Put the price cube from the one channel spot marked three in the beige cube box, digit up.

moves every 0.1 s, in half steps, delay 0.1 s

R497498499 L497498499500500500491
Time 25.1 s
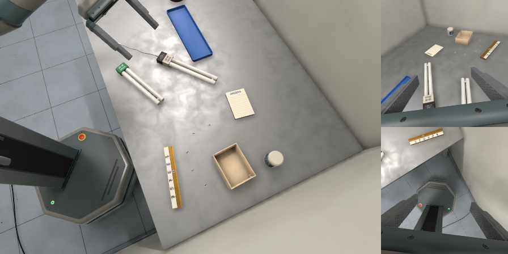C571 R420584247500600500475500403128e418442206 L466626362571555457448499414128e342616365

L501500485500504500500
L506504464503510501489
L513510434505518502500
L519514409505524502490
L523518386506530504500
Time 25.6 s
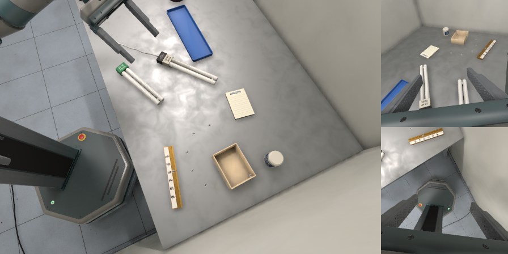C571 R420584247500600500475500403128e418442206 L468627356568557453443500418099e344616365

L528522374506534504491
L527524367508538504500
L527528365508538504490
L527530367508538504500
L527530367508538506491
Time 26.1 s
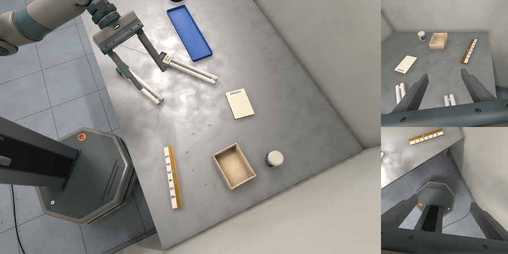C571 R420584247500600500475500403128e418442206 L474633330553561441425502434080e357619363

L528532369508538506500
L526534370508536506490
L527540372506536504500
L525542372506536504491
R496500499 L524548375508538504500
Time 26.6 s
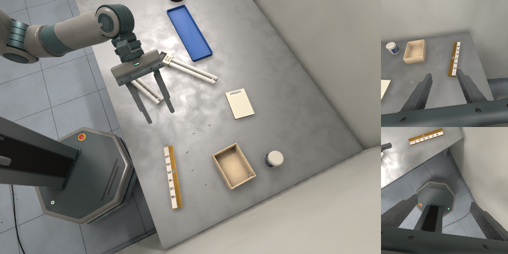C571 R420584247500600500475500403128e418442206 L481640303534566433410502456052e375621357

L523552378508538504500
L521556386508534504500
L518556400506528504500
L513552421505520502500
L507544442
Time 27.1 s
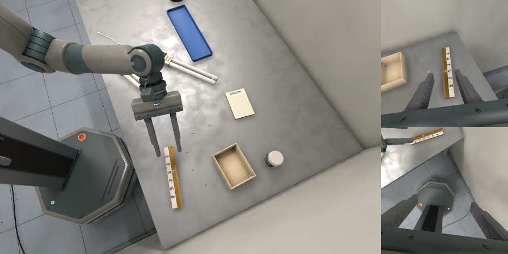C571 R420584247500600500475500403128e418442207 L486652280515570430402500479052e393619348

L504532465
hold
hold
hold
hold
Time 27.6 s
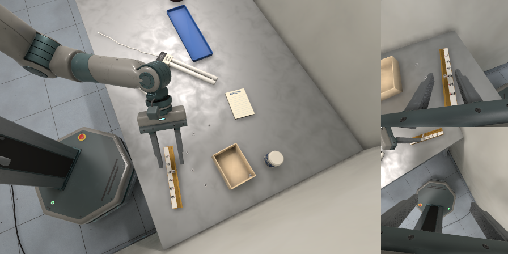C571 R420584247500600500475500403128e418442207 L487657274513570430402500482052e397619344

hold
hold
L496498499
L496496499
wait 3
L502508487500500500474
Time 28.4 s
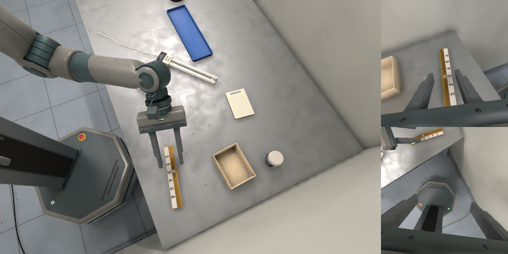C571 R420584247500600500475500403128e418442207 L487657274513570430402500482052e397619343

L503516473
L505528466
L504534469
L503534478
L502530487
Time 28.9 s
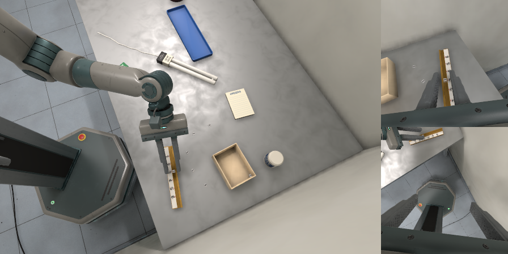C571 R420584247500600500475500403128e418442207 L488662269512570430402500482026e398619340

L500520494
L499514498
hold
hold
hold
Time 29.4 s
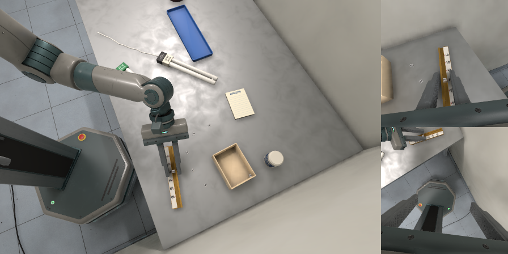C571 R420584247500600500475500403128e418442207 L488666268513570430402500482026e398618339

L498498501500500500474
hold
hold
hold
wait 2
L500488500
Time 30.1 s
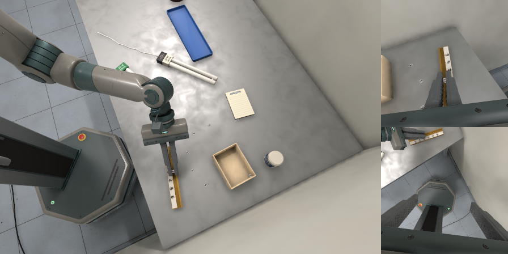C571 R420584247500600500475500403128e418442207 L488666268513570430402500482007e398618339

L502474499
L513452500500496500500
L529434503500492500500
L559426505500484500500
L591430506500478500500
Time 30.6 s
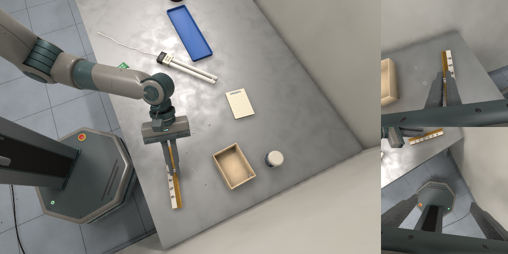C571 R420584247500600500475500403128e418442207 L490660268514570430402500480007e399618339

L617444507500470500500
L631462511500466500500
L637480511499464498500
L637494511499464498500
L627506510501466497500
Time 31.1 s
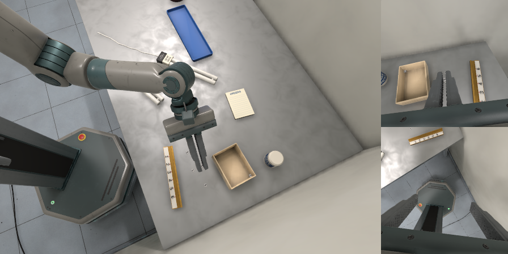C571 R420584247500600500475500403128e418442207 L514650270527570434408499462007e413613333

L613516509501468497500
L588520509501474497500
L563520505502482499500
L535514504
hold
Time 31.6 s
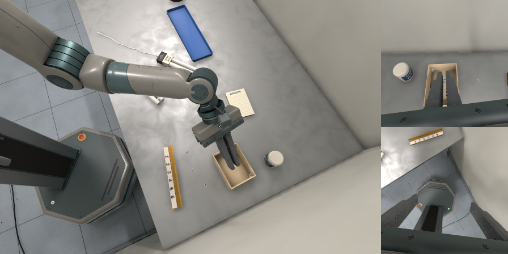C571 R420584247500600500475500403128e418442207 L536653272540570441417500444007e425606327

L503502501
L498498501499498498500
hold
hold
L497498499500500500500
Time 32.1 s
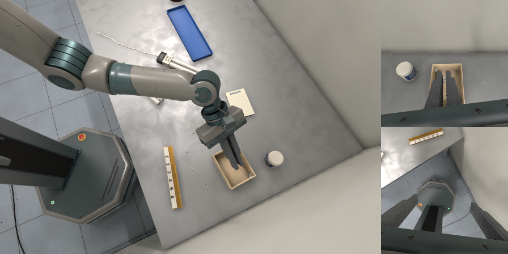C571 R420584247500600500475500403128e418442207 L538654272541570442418500442007e426605326

L497508499
L498528501
L498544501
L498554501
L498550501
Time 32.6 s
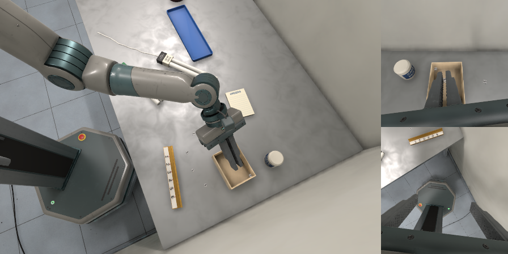C571 R420584247500600500475500403128e418442207 L538658272541570442418500442007e426605326

L497542499
L498530501
L498518501
hold
hold
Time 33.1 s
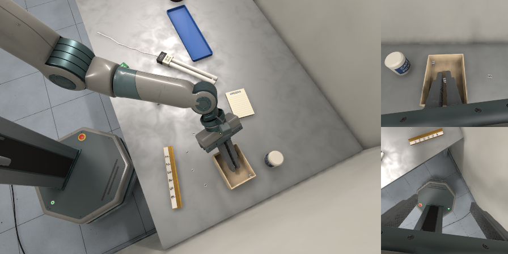C571 R420584247500600500475500403128e418442207 L538666272541570442418500442007e427604326

L498500501
hold
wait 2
L497500499501500502512
hold
hold
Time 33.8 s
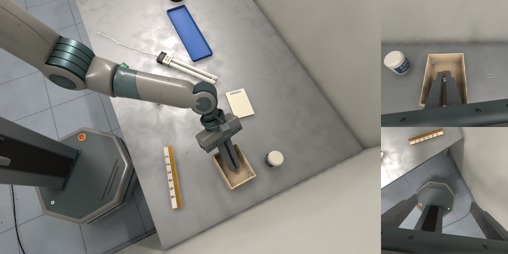C571 R420584247500600500475500403128e418442207 L538667272541570442418500442019e428604326

hold
L496488501
L496474501
L494448506e493506511
L489420512e489510517
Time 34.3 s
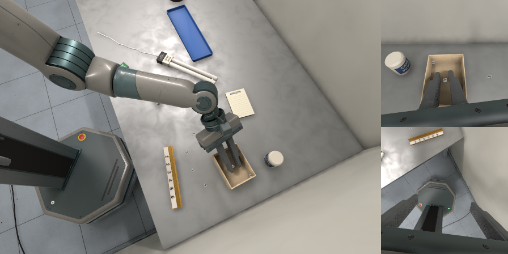C571 R420584247500600500475500403128e418442207 L538665272541570442418499442019e427604326

L483400523e482514521
L473392533e481514524
L467402539500500500540e480514526
L468420541
L474444535
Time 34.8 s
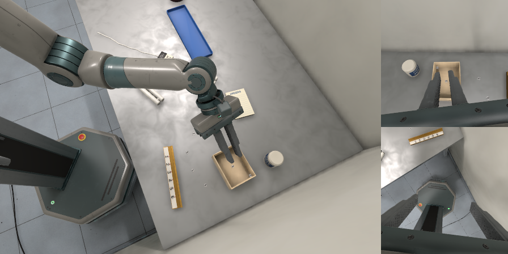C571 R420584247500600500475500403128e418442207 L534646278541571442419500442034e423608330

L484468521
hold
hold
hold
hold
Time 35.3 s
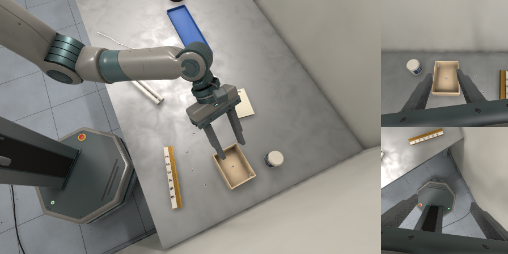C571 R420584247500600500475500403128e418442207 L532641281541571442419500442059e421609333

hold
hold
hold
hold
hold
